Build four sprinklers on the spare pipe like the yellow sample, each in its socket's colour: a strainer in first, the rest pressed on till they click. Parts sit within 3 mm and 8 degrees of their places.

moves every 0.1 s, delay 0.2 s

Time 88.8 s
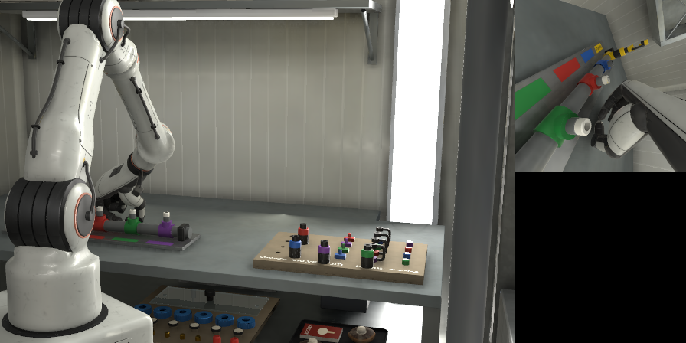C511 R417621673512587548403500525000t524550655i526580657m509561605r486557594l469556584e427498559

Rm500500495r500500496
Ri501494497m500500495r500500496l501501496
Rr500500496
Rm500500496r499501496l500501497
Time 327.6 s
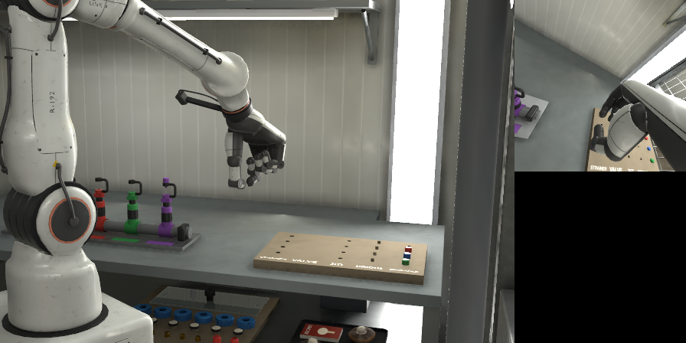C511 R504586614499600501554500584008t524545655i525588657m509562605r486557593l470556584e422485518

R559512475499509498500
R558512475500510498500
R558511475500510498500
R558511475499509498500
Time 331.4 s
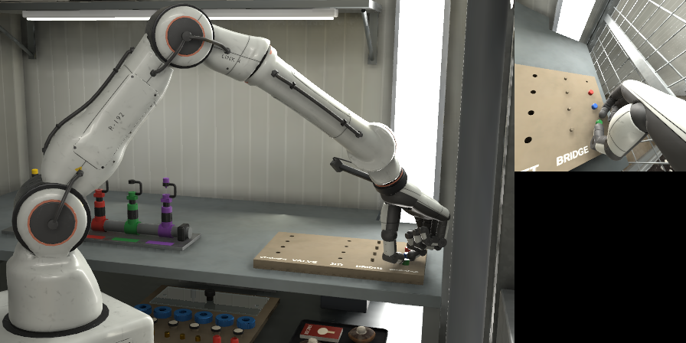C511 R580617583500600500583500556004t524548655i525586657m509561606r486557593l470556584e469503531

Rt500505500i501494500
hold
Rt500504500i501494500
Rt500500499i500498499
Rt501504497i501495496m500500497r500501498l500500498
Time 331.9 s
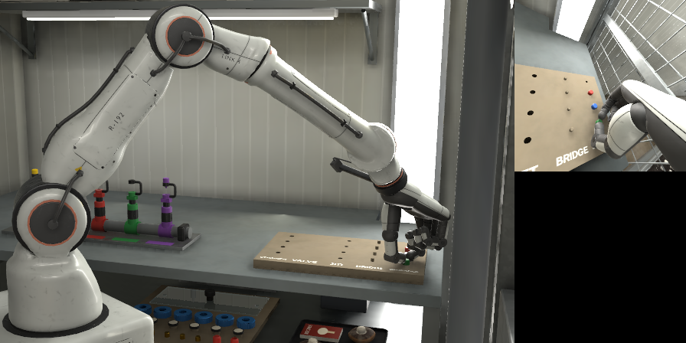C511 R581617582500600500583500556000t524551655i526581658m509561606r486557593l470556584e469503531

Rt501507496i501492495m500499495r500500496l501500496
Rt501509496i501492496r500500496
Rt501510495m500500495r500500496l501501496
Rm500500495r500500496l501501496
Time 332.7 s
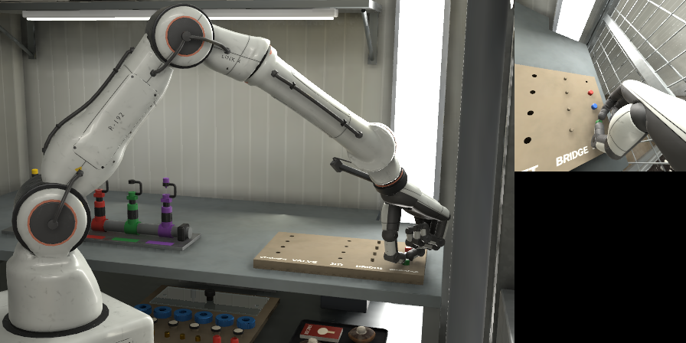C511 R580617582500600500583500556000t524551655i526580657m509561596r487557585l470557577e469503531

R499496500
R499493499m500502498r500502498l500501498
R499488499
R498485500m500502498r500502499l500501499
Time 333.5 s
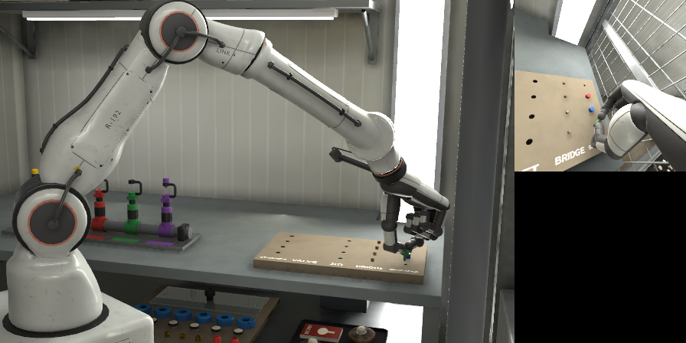C511 R579609583501600500582500557000t524551655i526580657m509564589r486560580l469559572e464499530

R450481520500494501500
R444483522500492501500
R442484523500492501500
R442485523500492501500
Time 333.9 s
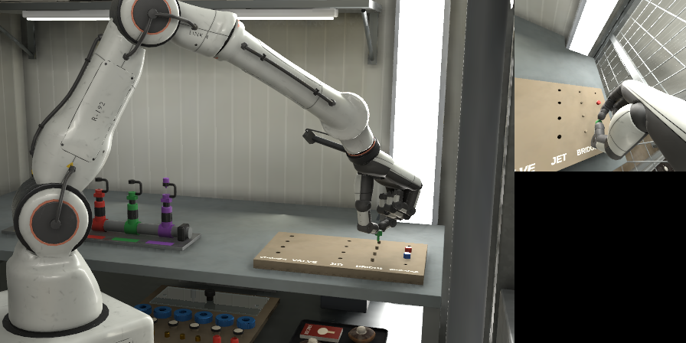C511 R560601590501600500577499563000t524551655i526580657m509564589r486560580l469559572e449492528

R441485523500492501500
R441485522500492501500
R442485522500492502500
R441485523500492502500
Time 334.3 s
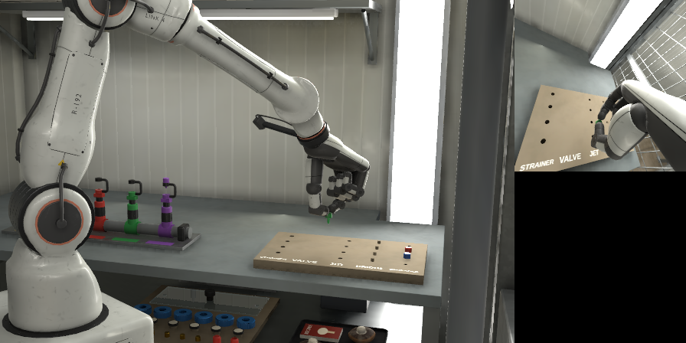C511 R535594601502600500570499572000t524551655i526580657m509564589r486560580l469559572e432487524

R441485523500492502500
R442485523500492502500
R442485523500492502500
R441485523500492502500
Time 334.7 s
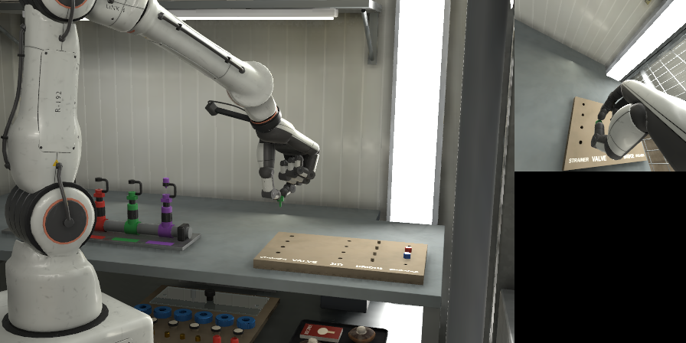C511 R510588611502600500561499579000t524551655i526580657m509564589r486560580l469559572e420485516

R441485523500492502500
R442485523500492501500
R442485523500492501500
R442485523501492502500
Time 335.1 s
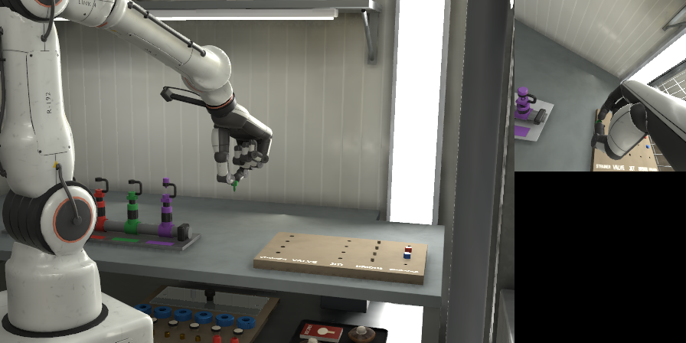C511 R484581621501600500551500586000t524551655i526580657m509564589r486560580l469559572e414485508

R441485523501492502500t502510496r499501499
R442485523500492502500
R442488523500492502500
R443492523500492502500
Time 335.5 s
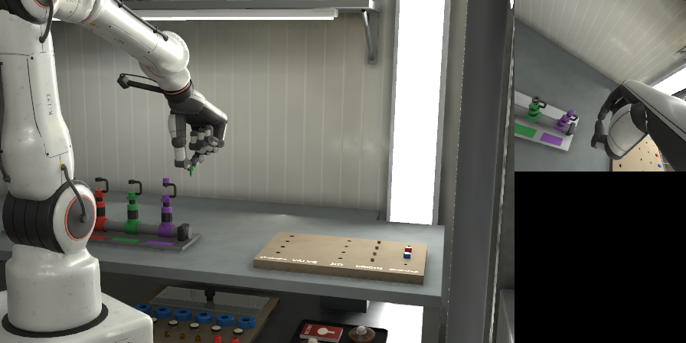C511 R459575631502600500541499591000t524551655i526580657m509564589r486561580l469559572e415486504

R449499520500493502500
R457505517501495502500
R469509512501496502500
R480510507
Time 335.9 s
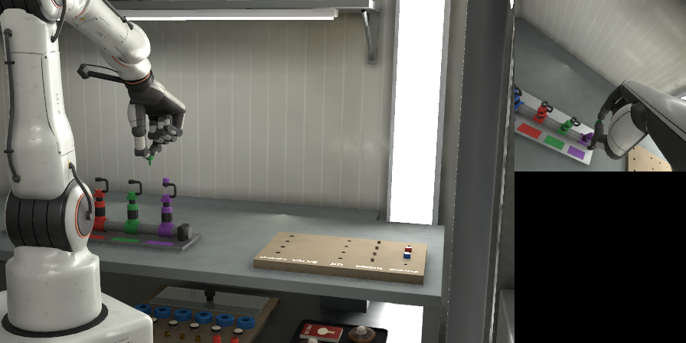C511 R436573640501600499531500595000t524551655i526580657m509564589r485561579l469559572e418485508

R491507503501499501500
hold
R500499500
hold
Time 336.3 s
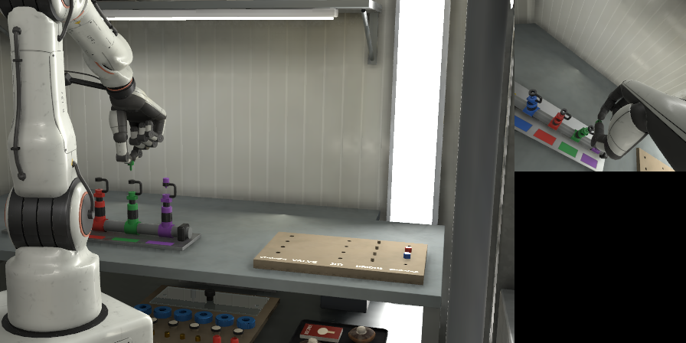C511 R428576643501600500528500596000t524551655i526580657m509564589r485561579l469559572e418485510

hold
hold
R501500498
R502500498
hold
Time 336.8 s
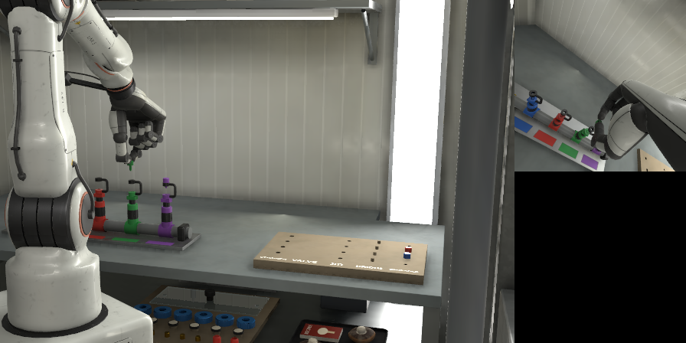C511 R428576643500600500528500596000t524551655i526580657m509564589r485561579l469559572e418485510

hold
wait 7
R501501498
R501503498
R501503498
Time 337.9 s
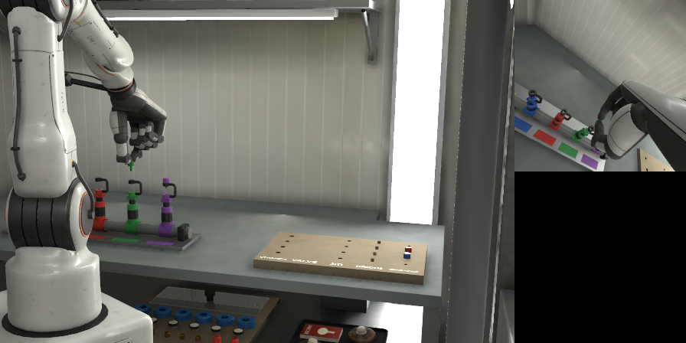C511 R428576643500600500528500596000t524551655i526580657m509564589r485561579l469559572e418485510

R501503498
R501503497
R501504498
R501504499
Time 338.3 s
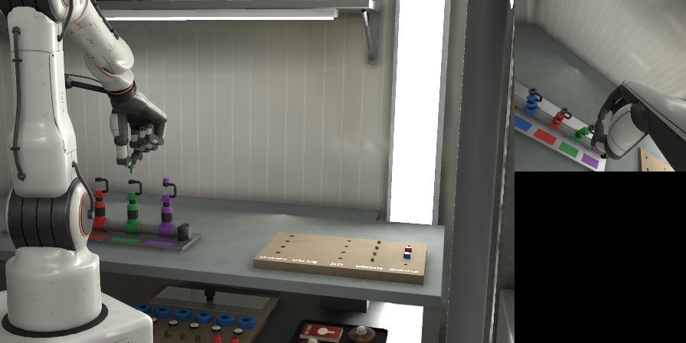C511 R428578643500600500528500596000t524551655i526580657m509564589r485561579l469559572e418485510

R501504499
R501503499
R501504499
R500504499
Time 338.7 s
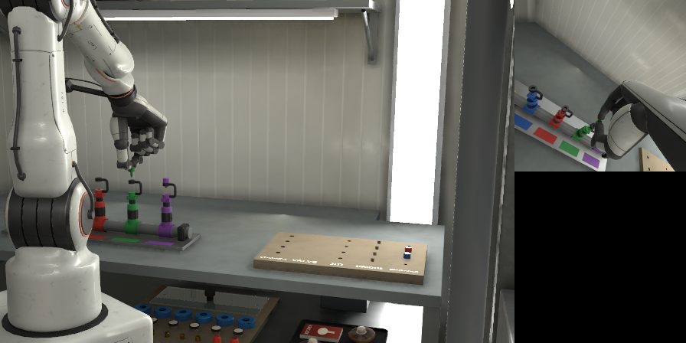C511 R429580642500600500528500596000t524551655i526580657m509564589r485561579l469559572e418485510

R500504499
R500504499
R501504499t503510495i501492496
R501503499
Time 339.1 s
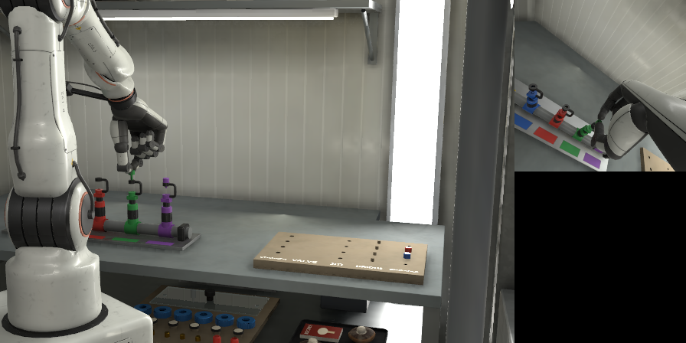C511 R429582642500600500528500596000t524551655i526580657m509564589r485561579l469559572e418485511

R501502499
R500502499
R500502499
R501502499
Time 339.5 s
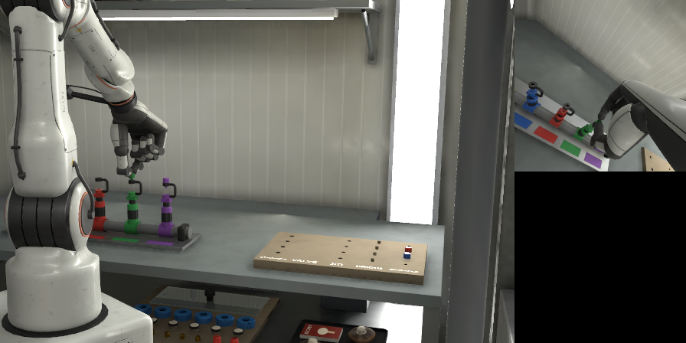C511 R429584642500600500528500596000t526551655i526580657m509564589r485561579l469559572e418485512

R501501499
hold
R500500499
hold
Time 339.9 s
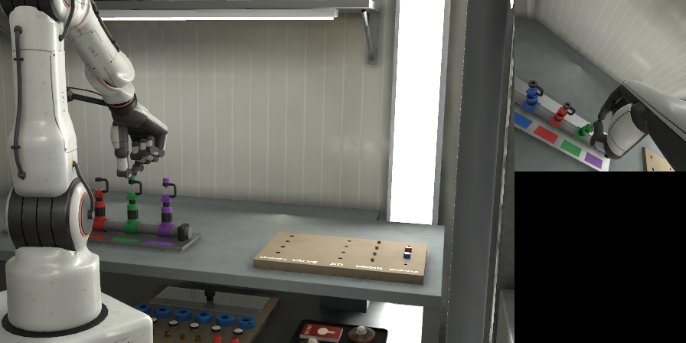C511 R429585642500600500528500596000t526551655i526580657m509564589r485561579l469559572e418485512

hold
R501501499t501513493i502489494m500500501
R501503498t502521488i504481489m500500502r500500501l501499501
R500505498t503528484i505475484m500500501
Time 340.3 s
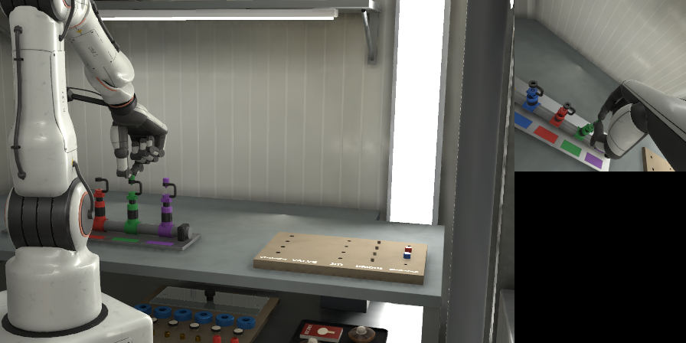C511 R429585642500600500528500596000t526551655i526580657m509564589r485561579l469559572e418485512

R500507498
R501509497t504529483i506474483m500500499r500500499l500501500
R501512497l500501499
R501513497r500501499
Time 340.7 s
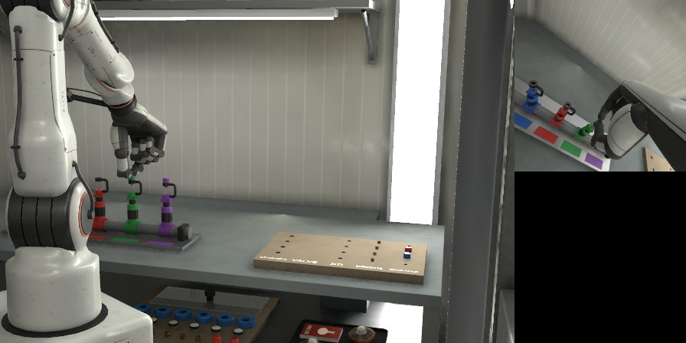C511 R429585642500600501528499596000t525551655i526580657m509564590r486561580l469559573e418485512

R501515497t504528485i506473483
hold
hold
R501512497
R501508497
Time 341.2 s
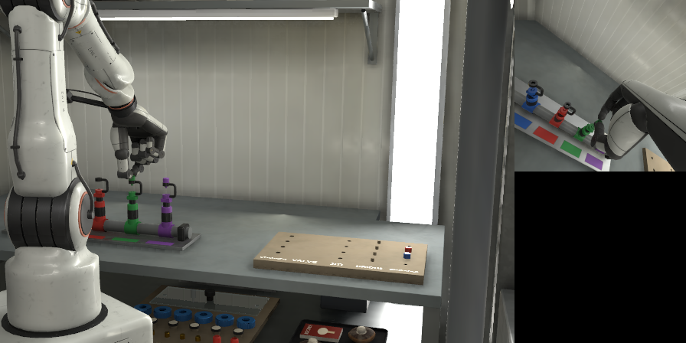C511 R429585643500600502528498596000t524551654i526580657m509564589r486561580l469560572e418485512

R501505498
R501502499
R500501499
hold
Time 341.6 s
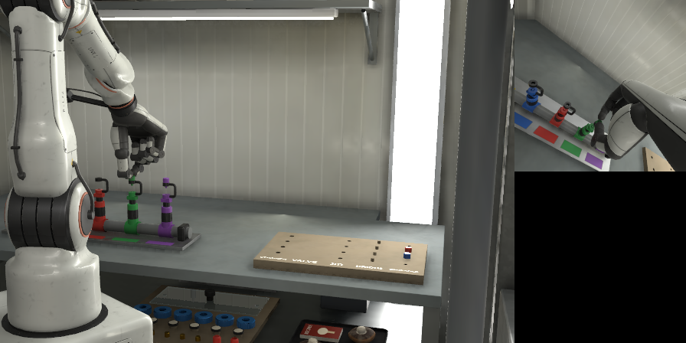C511 R429585642500600501528499596000t524551655i526580657m509563589r486561580l469560572e418485512

R501502498
hold
hold
hold
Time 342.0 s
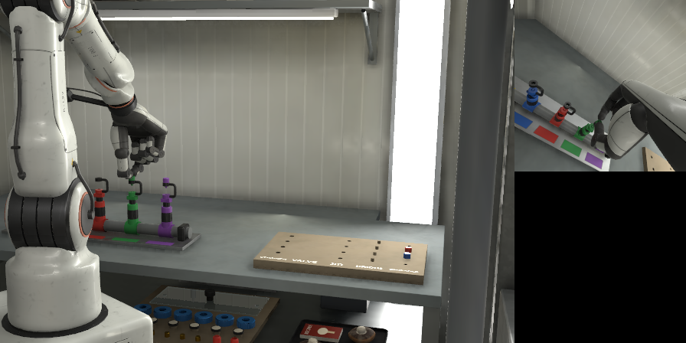C511 R429585642500600500528500596000t524551655i526580657m509563589r486561580l469560572e418485512

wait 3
R501501499t503525486i505477485
Rt501511495i502490495
R501500499t500499500i500501500
hold
Rt500498500i500502500
Rt500497500i499503500
Rt500495500i499506500m500500501r500500501l500500501
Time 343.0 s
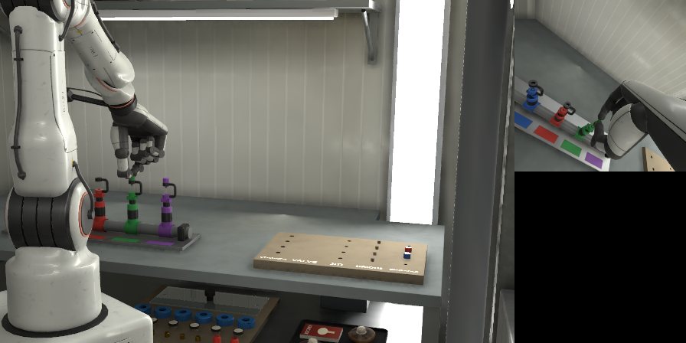C511 R429585642500600500528500596001t524550655i526581657m509563589r486561580l469560572e418485512

Ri499507500m500499507r500500504l500499502
R500498499i500504500m500499508r500497508l501497507
R500495499t500500499m500500509r500498505l501498504
R500493499i500500499m499500508r500497507l501498507
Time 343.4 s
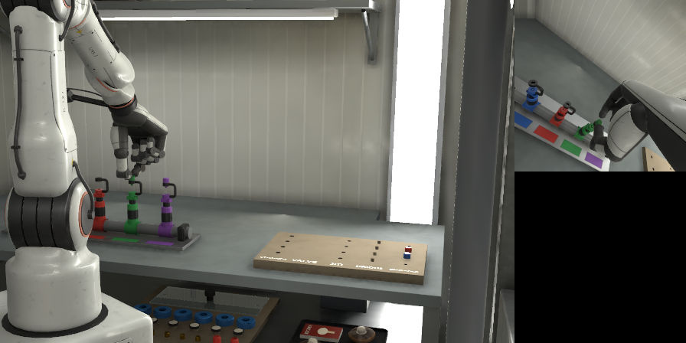C511 R429585642500600500528500596008t524545655i525588657m509562596r486560584l469558576e418485512

R502491499m499499507r500498507l501499506
R508488497500501500500m500500503r500498505l501499505
R516486495500502500500m500500502r500500503
R529490491500503500500
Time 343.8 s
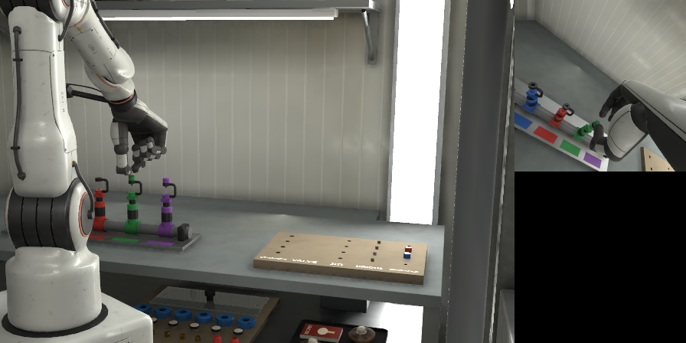C511 R430581642500600500529500596008t524546654i525588656m509562604r486557593l470556583e418485510

R543496489500504500500l500500501
R553502486500506500500
R558506485500507500500
R559508484500507500500
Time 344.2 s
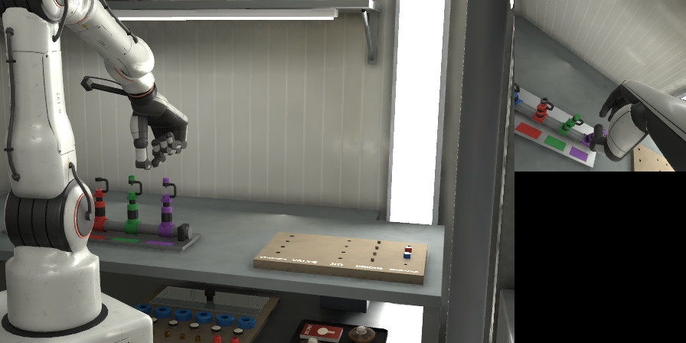C511 R447579638500600500535500594008t524546654i525588656m509562605r486557594l469556585e417485508

R560509484499507499500
R559509484499506499500
R560509484500507499500
R560509485500507498500
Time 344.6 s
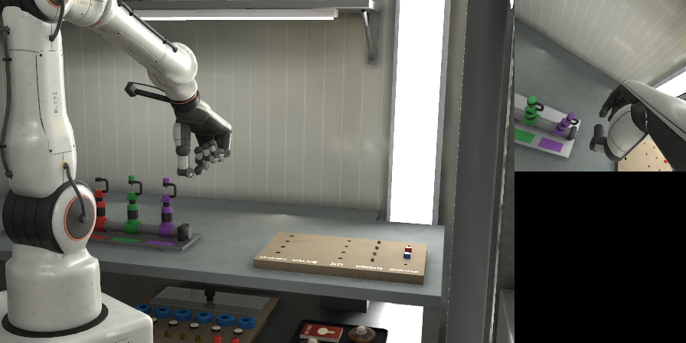C511 R473583631499600500544501590008t524546654i525588656m509562605r486557594l469556585e418485513

R560509485500507498500
R560510484500507498500
R560509484500507498500
R559509485500507499500
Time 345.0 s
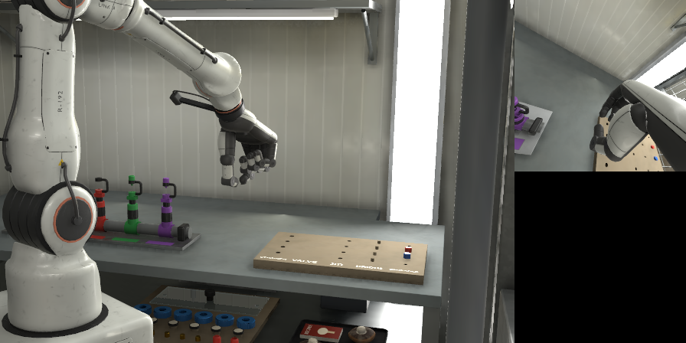C511 R500587625499600500553500585008t524546654i525588656m509562605r486557594l469556585e424485521

R559509485500507499500
R559509484499507498500
R559509484499507498500
R558509485500507499500
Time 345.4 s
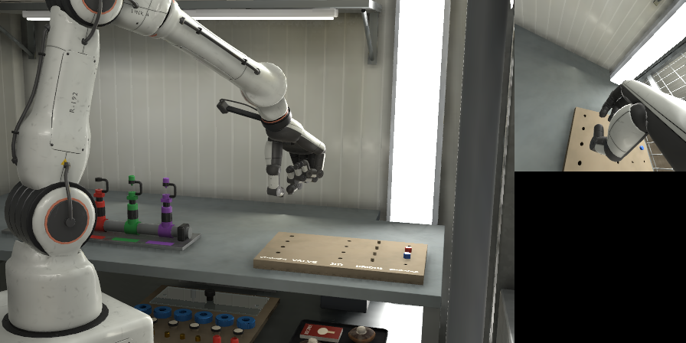C511 R526591618499600500561501579008t524546654i525588656m509562605r486557594l469556585e436488529

R559509485500507498500
R559509485500507498500
R559509485500507498500
R558509486500506498500
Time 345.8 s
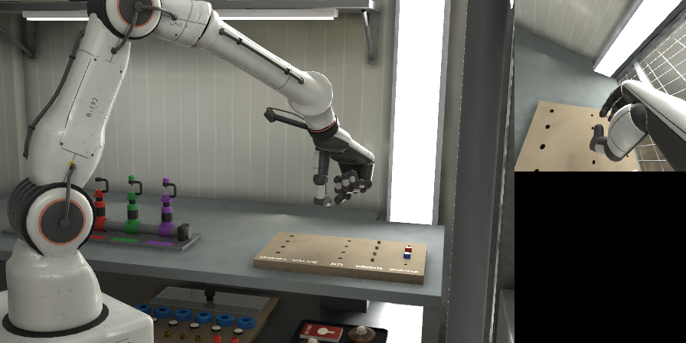C511 R552596611499600500569501572008t524546654i525588656m509562605r486557594l469556585e451494534

R557509486500506498500
R551509487500506499500
R543508489501505499500
R531507493501503498500
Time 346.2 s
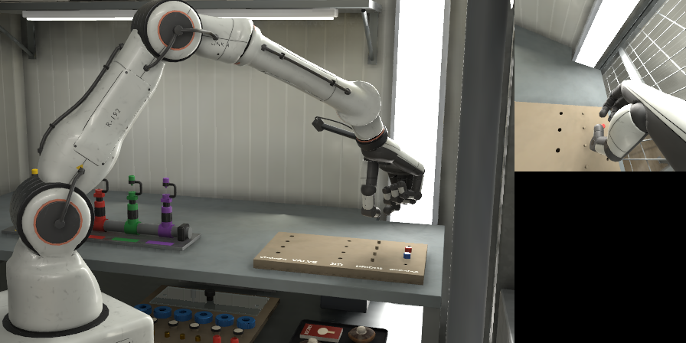C511 R577600605498600500575502566008t524546654i525588656m509562605r486557594l469556585e467503538

R520505496500502498500
R509502499
hold
hold
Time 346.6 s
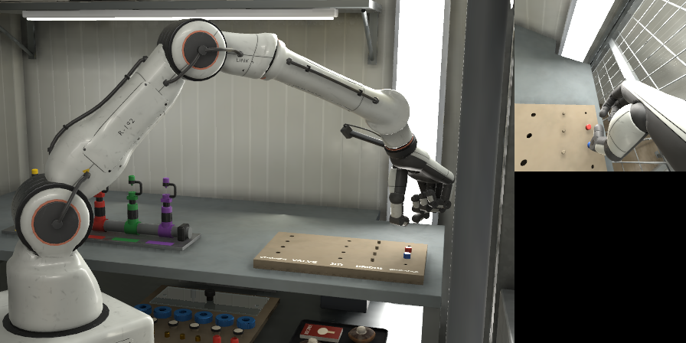C511 R587602603499600500577501563008t524546654i525588656m509562605r486557594l469556585e474509539

hold
hold
hold
R498499500
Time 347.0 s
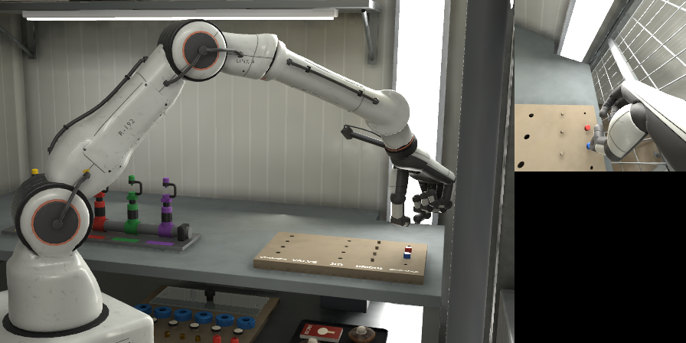C511 R587602603500600500577500563008t524546654i525588656m509562605r486557594l469556585e474509539

hold
R498499500
hold
hold
hold
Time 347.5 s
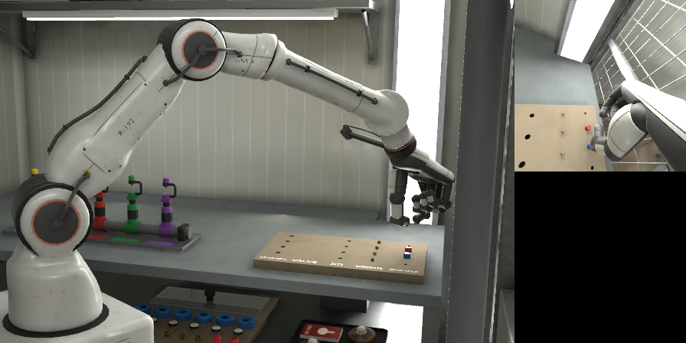C511 R587602603500600500577500563008t524546654i525588656m509562605r486557594l469556585e473508539

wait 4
R499508500
R499518501
R498525501t500502499i500498499m500500499r500500499l501500499
R498524501t500502500i500498500m500500501r499500500l501500500
R498520500i500498500m500500501
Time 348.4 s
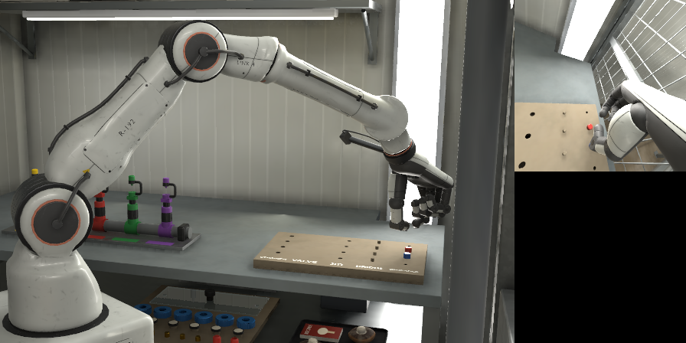C511 R587608603500600500577500563008t524546654i525588656m509562605r486557594l469556585e475510540

R499515500t501504499i501496499m500500497r500500497l500500498
R499507500t500500501i500499500m500501500r501500500l500500501
R499501500t500501499i500498499r501500500l501500500
Rt500499501i500500501r500500502l500500501
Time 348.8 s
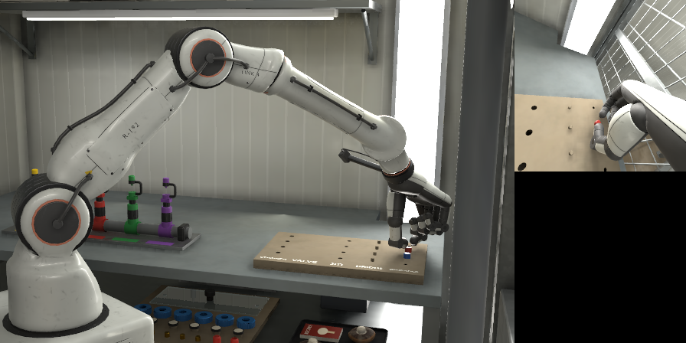C511 R587617604500600500577500563003t525549654i526585656m509561603r486557592l470556583e477512540

Rt500501501i500498501m500500501
Rt499504501i500496501
Ri500495500
Rt500504500i501494500l501500500
Rt501499500i501494500
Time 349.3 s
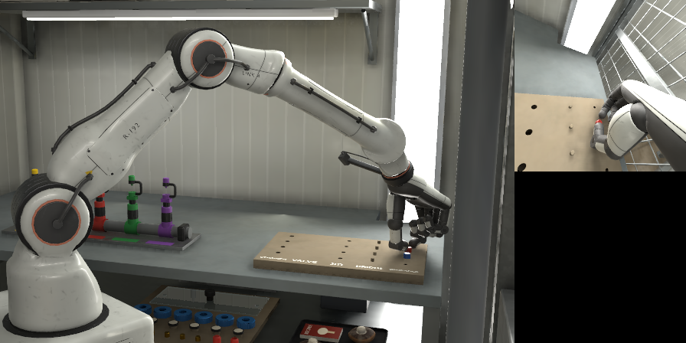C511 R587616604500600500577500563000t524551655i525583657m509562605r486557594l469555585e477512540

Rt501502498i501497498r500500499l501500499
Rt501504497i501497497m500500497r500501496l500500497
Rt500508497i500496497m500499495r500500496l500500496
Ri500494497m500500495r500500496l501500496
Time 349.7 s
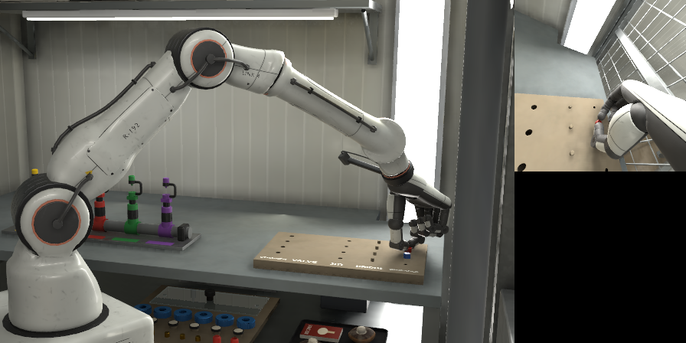C511 R587616604500600500577500563000t524550655i526580657m509562605r486557593l470555584e477512540

Ri501494498m500500495r500500496l501501496
Rt501506497i501495498m500500496r500500496
Rm500500496r500501496l501501497
R499497499m500500496r500501496l500501497
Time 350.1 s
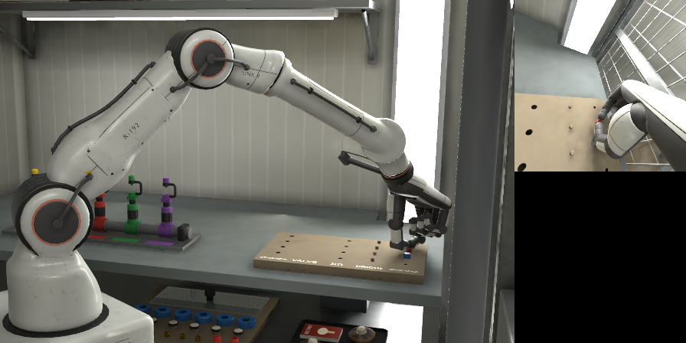C511 R586616604500600500577500563000t524551655i526580657m509562598r486557588l470556579e477512540

R499493499m500500496r499501496l500501497
R499488500
R499485500m500501497r499502498l500501498
R494482501
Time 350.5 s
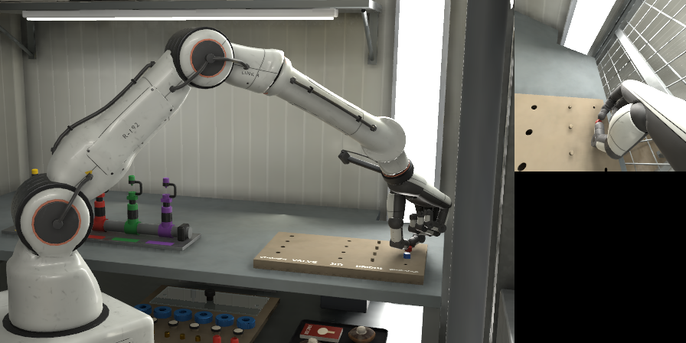C511 R586615604500600500577500563000t524551655i526580658m509562593r486558583l470558575e476511540

R486480503500499500500
R472478507500497500500
R459478510500496500500
R449479513500495500500m500501500r500501499
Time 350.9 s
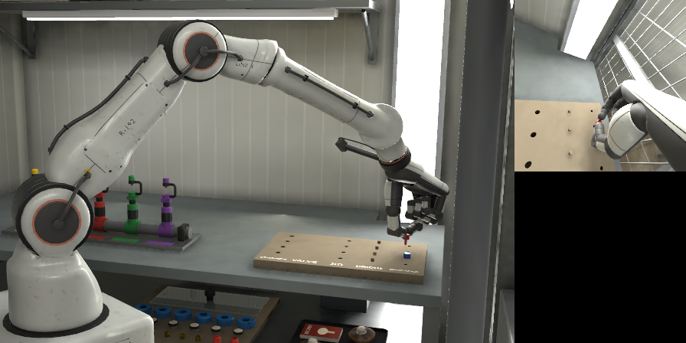C511 R582607605500600500577500564000t524551655i526580658m509563591r486560581l469559573e470506539

R443482514500494501500t501507497i501493497m500501499l500501499
R441484514499494501500t501508496i501493496r500501498
R440484514499494501500t501509496i501492496
R439484515500494501500t502510495i502491495r500501499
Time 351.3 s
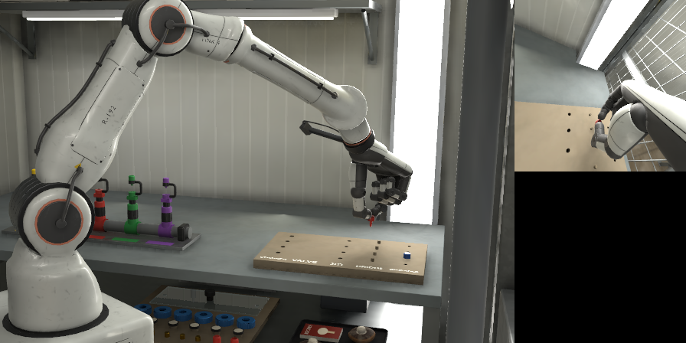C511 R560598611501600501572499570000t524551655i526580658m509564590r486560581l469559573e453495535

R440484515500494502500t502511495i502490495
R439484515499494502500
R441485514499494502500
R440485514500494502500t501511495
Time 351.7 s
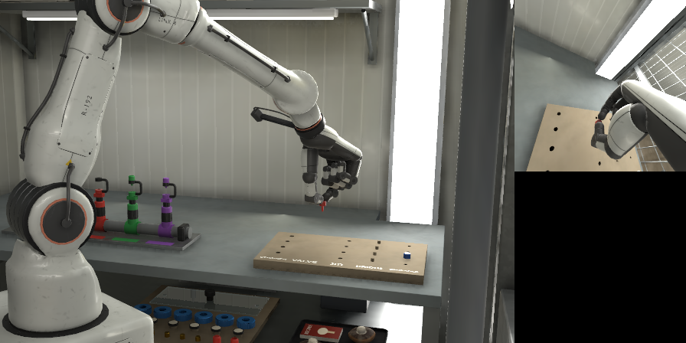C511 R534592617501600500565499576000t524551655i526580658m509564590r486561580l469560572e437488529

R440484515500494501500
R440484515500493501500
R440484515500493502500
R440484514500494502500
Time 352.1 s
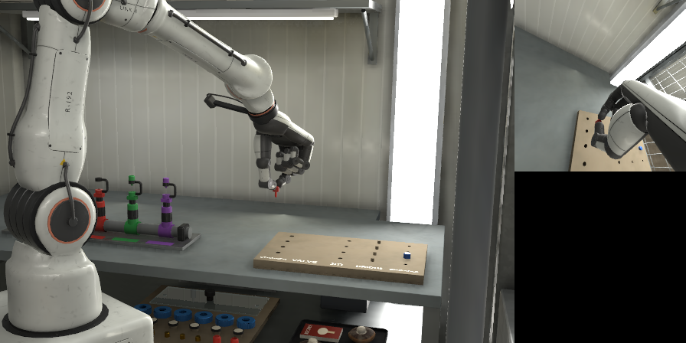C511 R507585624502600500558499581000t524552655i526580658m509564590r486561580l469560572e424485521

R440484515500494502500
R440485515500494502500
R440484515500494501500
R440484514500494501500
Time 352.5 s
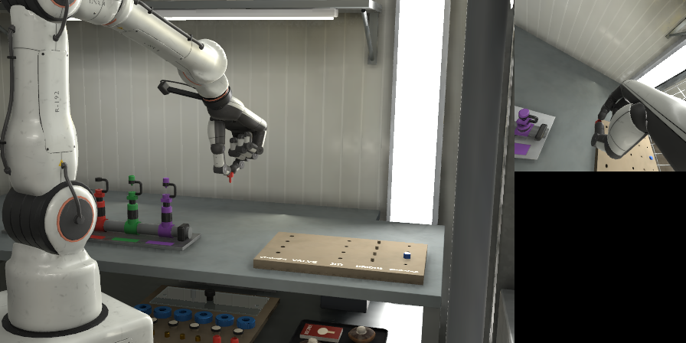C511 R481578631501600500551499586000t524552655i526580658m509564590r486561580l469560572e417485513

R440484515500494502500
R440484516500494502500
R441484515500494502500
R441485515500493502500
